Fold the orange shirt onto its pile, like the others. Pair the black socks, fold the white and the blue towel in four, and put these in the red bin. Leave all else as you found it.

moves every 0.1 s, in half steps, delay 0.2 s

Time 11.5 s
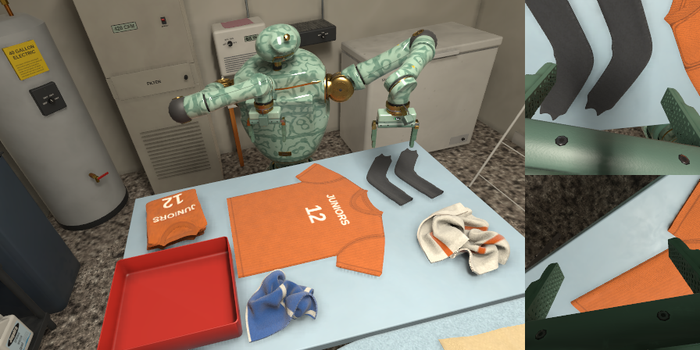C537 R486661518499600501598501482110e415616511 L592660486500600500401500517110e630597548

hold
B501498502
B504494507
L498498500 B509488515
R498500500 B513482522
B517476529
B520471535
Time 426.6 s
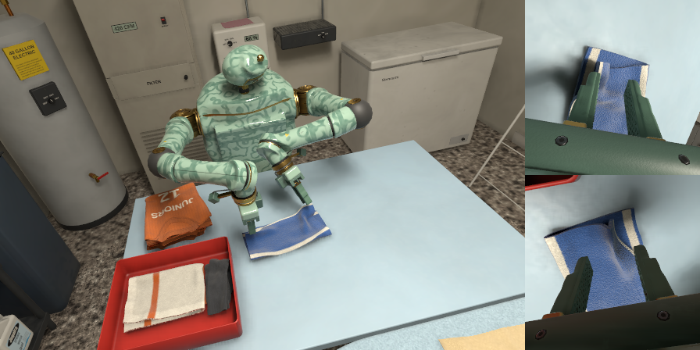C537 R469677425495599516475483595045e409629452 L515680449546581465529448420027e559622482

hold
hold
R502496502500484498503 L511492507500500504500
R506494501498470496504 L520484516503500508503
R510490503497464494500 L529478523505500512500
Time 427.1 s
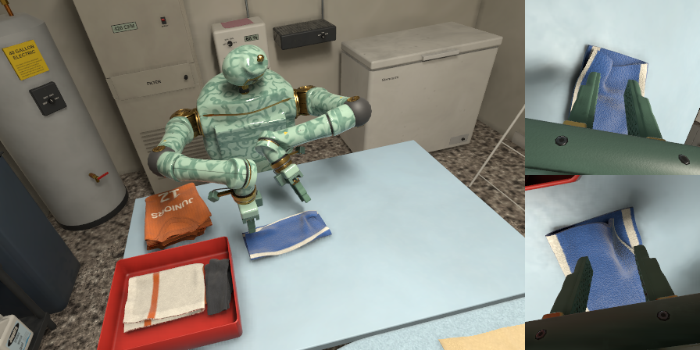C537 R469677425495599516471483594048e409629452 L515679449545582465530449419027e560622483

R511488505497464494500 L533474527507502511500
R511488505497464494500 L537472528507500511500
R513490505495464494504 L539470528507500511500
R515490504495464494500 L539470528505500512500
R517490504497464494500 L541472530505500512500
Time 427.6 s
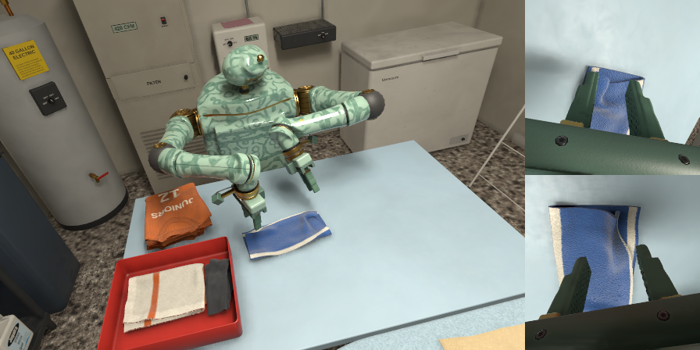C537 R472674426496599512441488580053e411626453 L524673456536588469534457417030e574620492

R517492504497464494500 L539476526507500511500
R516494502497464494504 L539476522507500511500
R517498504495462494500 L538480520507500509500
R521502506496460496500 L538482518505498508500
R525508505496460496500 L538484516505496506500
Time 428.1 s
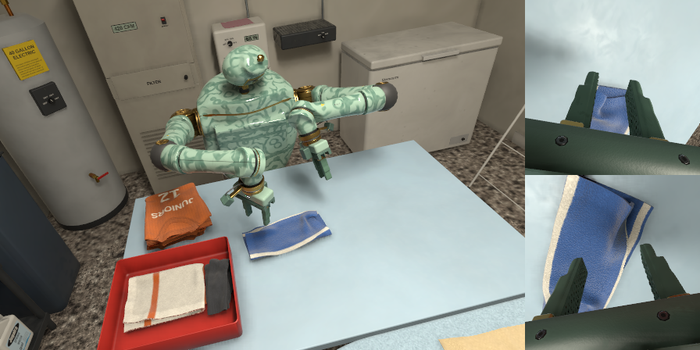C537 R477673426497600509417493556057e413625453 L534666462526593474538465414030e587621504

R529510505498460498503 L540484516505496506500
R531514505498460498500 L540484516505498506500
R533516509496460496500 L540484516505498508500
R533518507496460496500e524518499 L540486516505496508500
R533520507496460496503e522514502 L538486514505496508500
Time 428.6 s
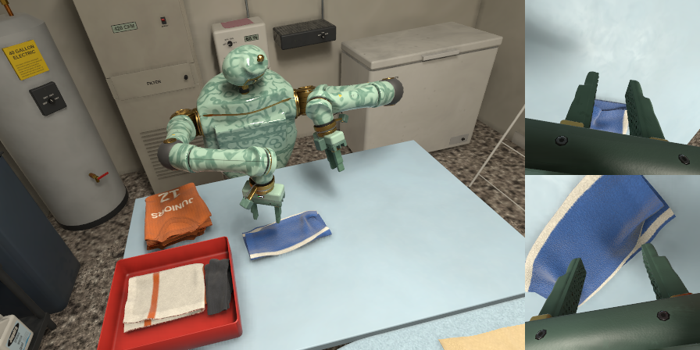C537 R484676428497600505403496522060e419625454 L545662466520595478542471414030e595622515

R531522505496460496500e520512502 L538486514505496508500
R527522505496460498500e520512502 L537486512505498506500
R523524506496460498500 L535488512505498506500
R519524504498462496500 L533490511505498506500
R514528503498474498500 L529490511505496508500
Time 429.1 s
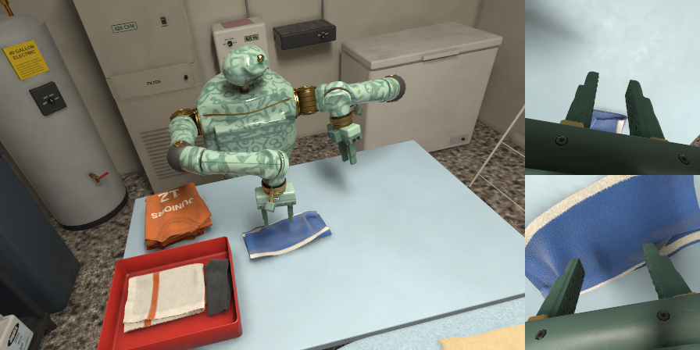C537 R492682429498600501401499486063e425629454 L555659469514597482546478414030e600625525

R510532503500488500500 L525490511505496508500
R508534503500494500500 L523492510505496508500
R506528501 L517494506505498506500
R502516502 L509494505
hold
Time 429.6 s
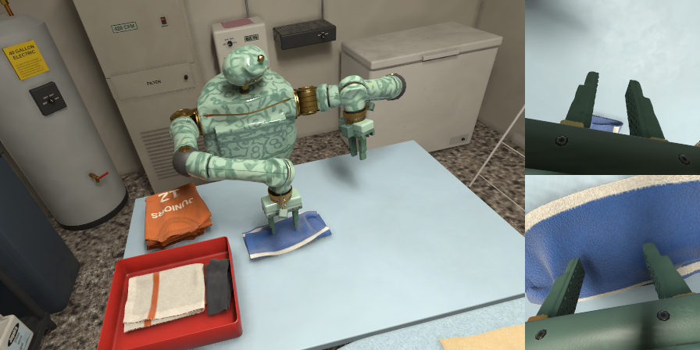C537 R495690429499600500404499472063e427633454 L561657472508599487550485415030e602626530

hold
R500498500500498500500 L500500500
hold
hold
R500504502
R502508502498502498500
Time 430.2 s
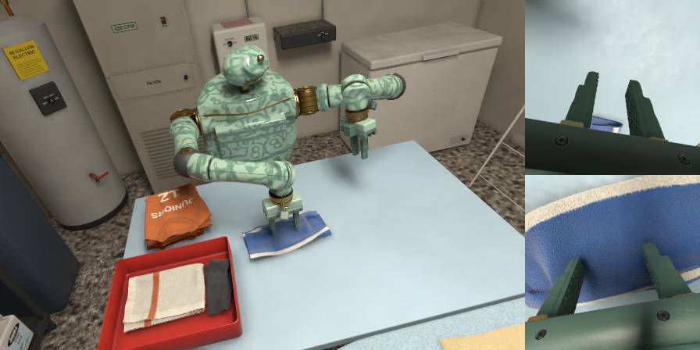C537 R495691429499600500404499471063e427634454 L562657472508599487550485415030e602626531

R502512502
R502510502
R500506502
hold
hold
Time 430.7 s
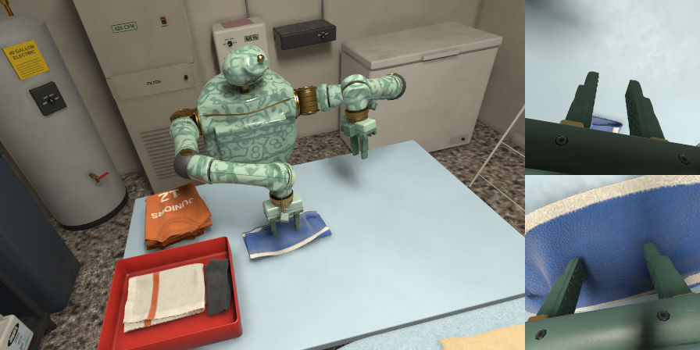C537 R496694430500600500404500472063e427635454 L562657472508599487550485415030e602626531

hold
R500502500
R500504500
R500506500
R498506500
R498506502
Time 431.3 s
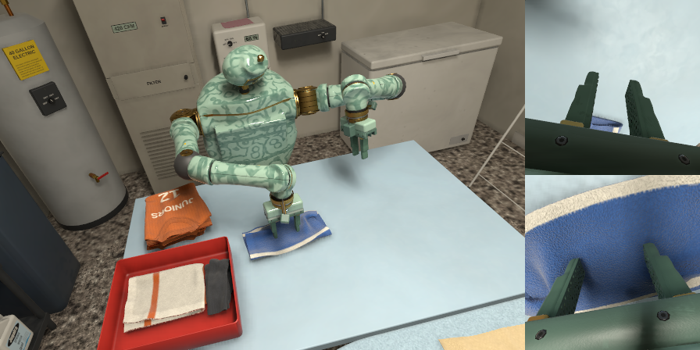C537 R496695429500600500404500472063e427636454 L562657472508599487550485415030e602626531

R500504502
R500504500
hold
hold
hold
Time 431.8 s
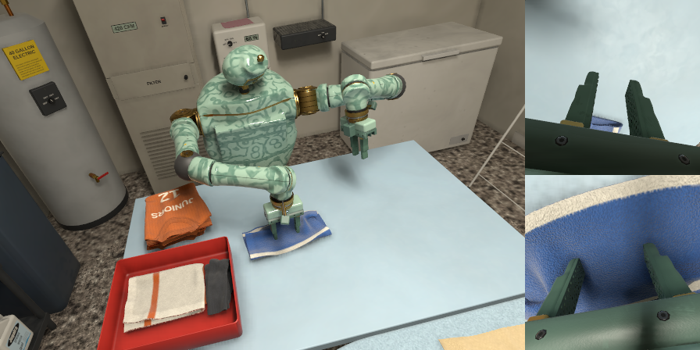C537 R496696430500600499404500472063e427637454 L562657472508599487550485415030e602626531

R500502502
R500504502
hold
R500504500
hold
hold
hold
R500506500500500500490
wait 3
R500504502500500500490
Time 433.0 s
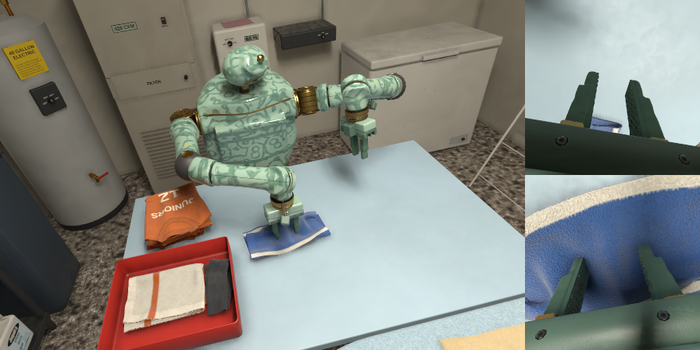C537 R496696429500600499404500472053e427637454 L562657472508599487550485415030e602626531

hold
hold
R498506502
R498506502500500500490
hold
R500506500
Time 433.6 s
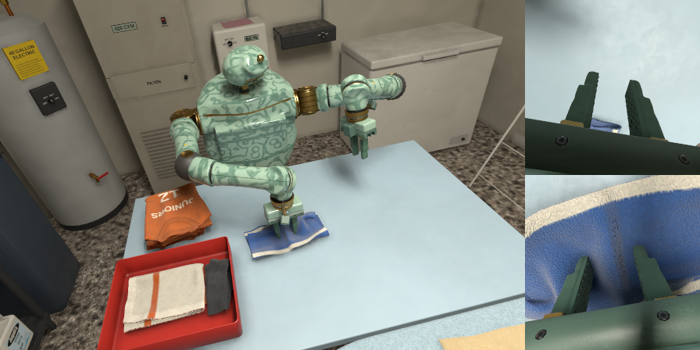C537 R496696430500600499404500472034e427637454 L562657472508599487550485415030e602626531

hold
R500504500500500500490
R500506500
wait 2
R500506500502500500490
hold
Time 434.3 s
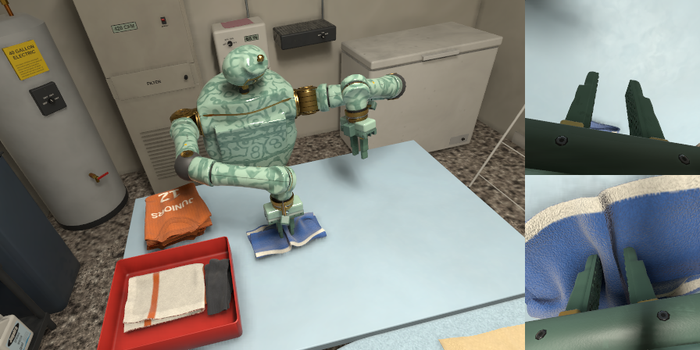C537 R496696430500600499404500473025e427637454 L562657472508599487550485415030e602626531

hold
hold
R500506502500500500492
R500506502500500500492
R500504502500500500494
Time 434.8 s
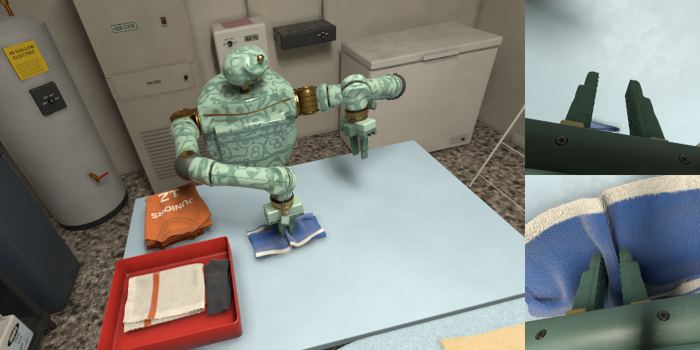C537 R496696430500600500404500473013e427637454 L562657472508599487550485415030e602626531

R500506502500500500494
R500506500500498500494
R500506500500498500494
R500506500500500500495
hold
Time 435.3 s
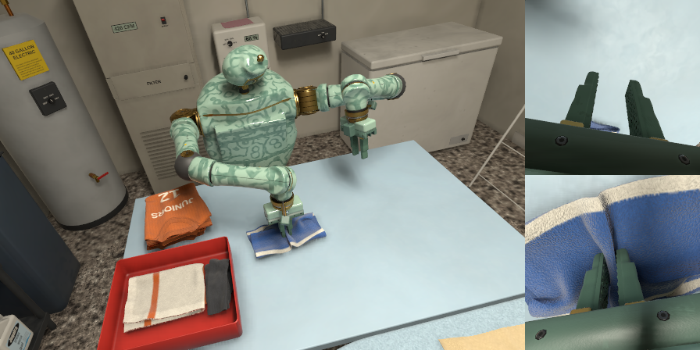C537 R496696430500600500404500473011e427637454 L562657472508599487550485415030e602626531

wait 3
R500494500
R500486502
R500480502
R498474502
R498468502500498498500
R500464502
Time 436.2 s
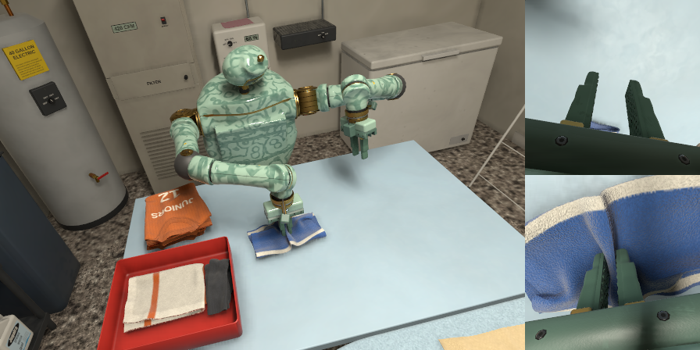C537 R496693430500600499404500472010e427634454 L562657472508599487550485415030e602626531

R500460500
R500462502502500500500
R500460502
R500462502500498500500
R498460500498492500500
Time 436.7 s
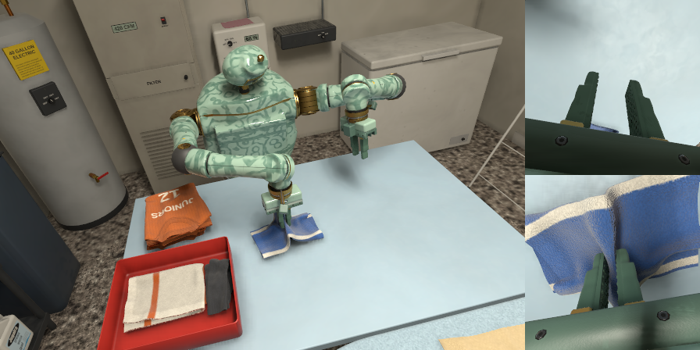C537 R496684430501600500404501472010e427629454 L562657472508599487550485415030e602626531

R496460500494486501500
R494456497494482501500
R492454497494480501500
R489452495494480501500
R489452495494480499500
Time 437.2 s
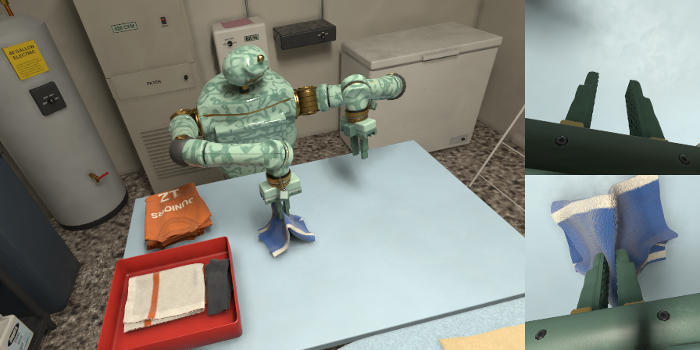C537 R495673429500600497407499462010e426621456 L562657472508599487550485415030e602626531

R489454493494480499500
R487454493492480501500
R487456493492482501500
R489462495494482501500
R491468495494480501500
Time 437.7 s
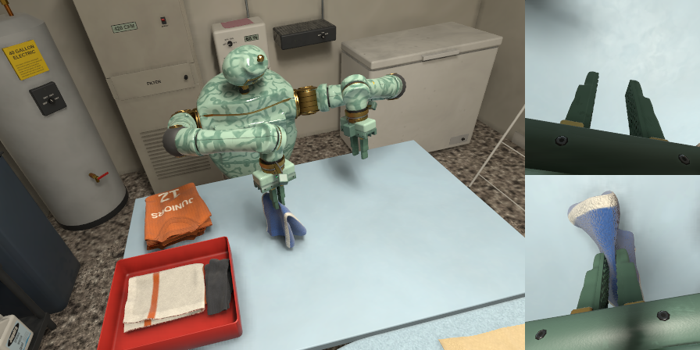C537 R492661427502600491416496446010e423613457 L562657472508599487550485415030e602626531

R494474497494482501500
R496484498496490500500
R498494500498496500500
hold
hold
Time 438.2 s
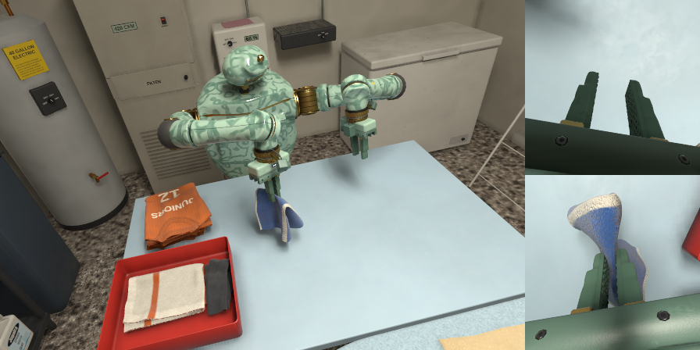C537 R490655426503599487423493436010e421610458 L562657472508599487550485415030e602626531

hold
hold
hold
hold
hold
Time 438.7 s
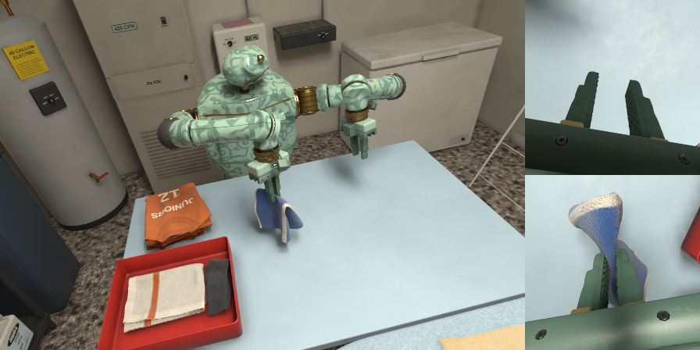C537 R490655426503599487424493436010e421610458 L562657472508599487550485415030e602626531

hold
hold
hold
hold
hold
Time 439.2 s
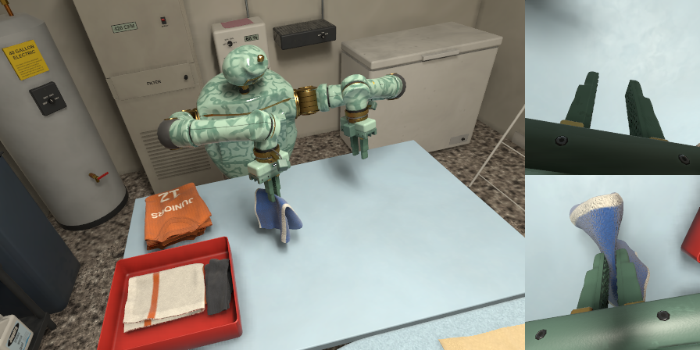C537 R490655426503599487424493436010e421610458 L562657472508599487550485415030e602626531

hold
hold
hold
hold
hold
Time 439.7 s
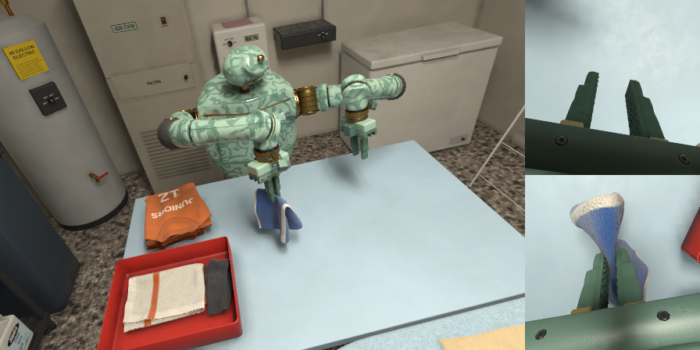C537 R490655426503599487424493436010e421610458 L562657472508599487550485415030e602626531

hold
hold
hold
hold
hold
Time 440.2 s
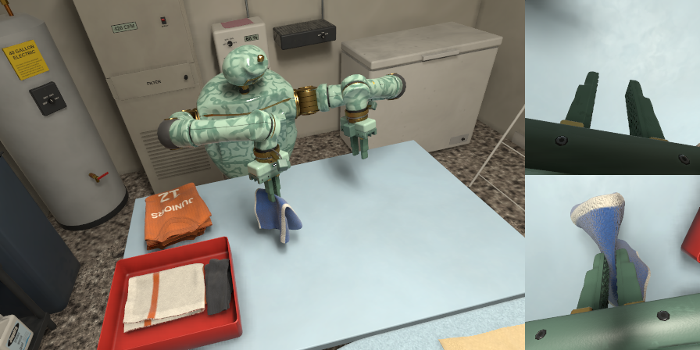C537 R490655426503599487424493436010e421610458 L562657472508599487550485415030e602626531

hold
hold
hold
hold
hold
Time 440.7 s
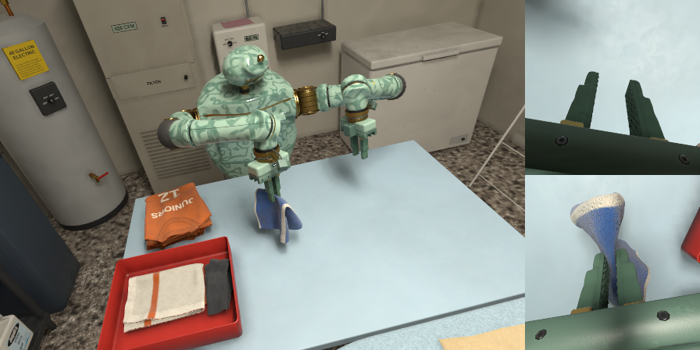C537 R490655426503599487424493436010e421610458 L562657472508599487550485415030e602626531

hold
R490494497498512496500
R481488492497526494500
R474482487497534492500
R472480485497534492500
R468478483497534492500
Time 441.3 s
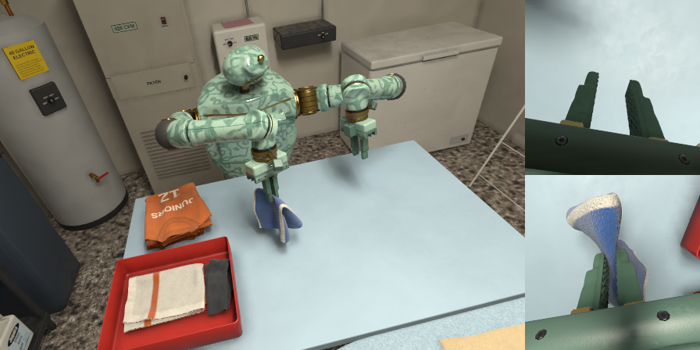C537 R488654424504599485416495445010e418610458 L562657472508599487550485415030e602626531

R464478482497534494500
R462476480497534494500
R462478480497534494500
R459480478495534492500
R457480476495534492500
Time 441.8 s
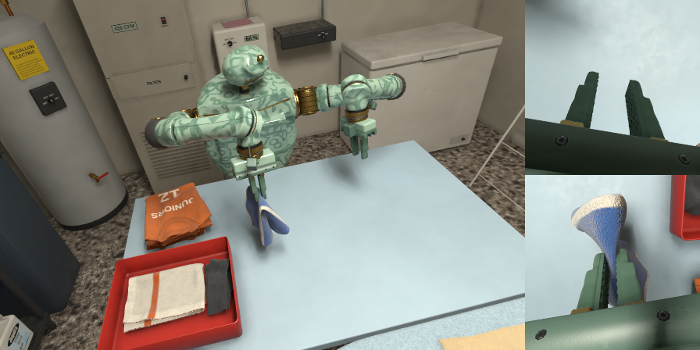C537 R479648419505598481404500474010e410608458 L562657472508599487550485415030e602626531

R457484478497532492500
R457486476497534494500
R455490475497534492500
R453492473495534490500
R449494471495534488500
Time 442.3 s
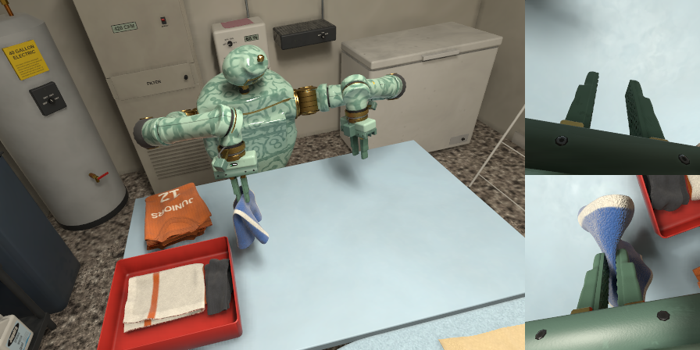C537 R468644413504597476400506504010e402608459 L562657472508599487550485415030e602626531

R444492468495534488500e460514498
R442492466495534488500e462516502
R440494464495534490500
R440494464495532490500
R440494464497532490500
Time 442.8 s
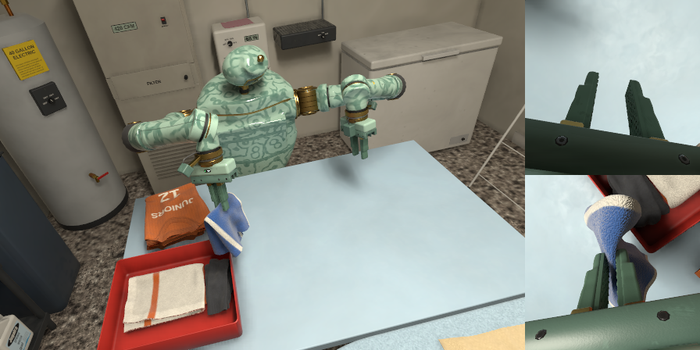C537 R454643404506595470407516534010e392611459 L562657472508599487550485415030e602626531

R442496462495534488500
R444496462495534488500
R448496463495534488500
R450496465495534490500
R456502464495530490500
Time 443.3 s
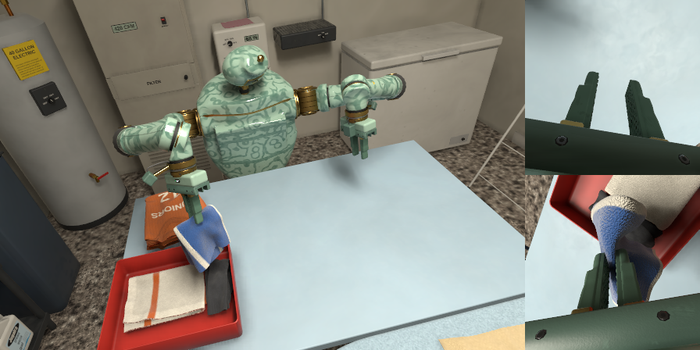C537 R439642394506593465424527559010e385614460 L562657472508599487550485415030e602626531

R458506462497526488500
R460510462497522486500
R460512460497522486500
R460518460497524488500
R461520458497524488500
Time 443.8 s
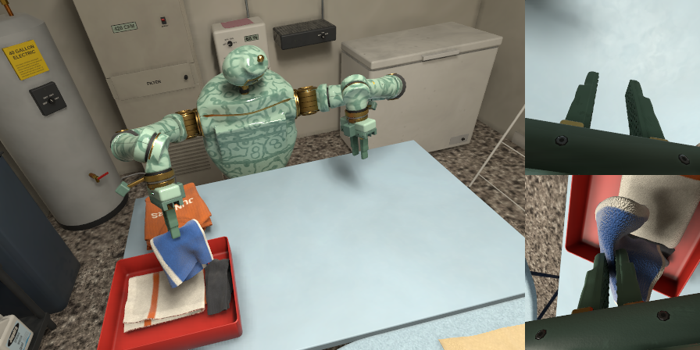C537 R428643384506592461443536574009e382617460 L562657472508599487550485415030e602626531

R466522459497524488500
R468522461497524486500
R470522467497524486500
R473520469497524486500
R477516474497524488500
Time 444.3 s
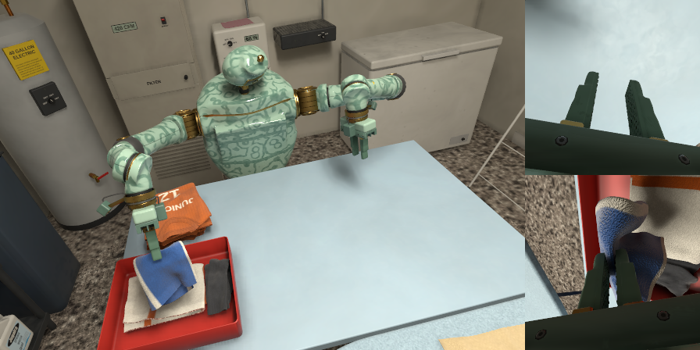C537 R419649373508590457465543583009e383623458 L562657472508599487550485415030e602626531

R482512480497522488500
R489506489497514492500
R496500496498506498500
hold
L500498502500500502500
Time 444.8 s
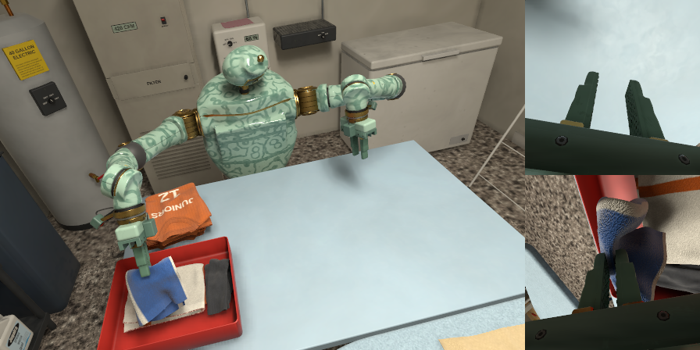C537 R414653367509588454484547587009e383625457 L562657472508599487550485415030e602626531

hold
hold
hold
hold
hold
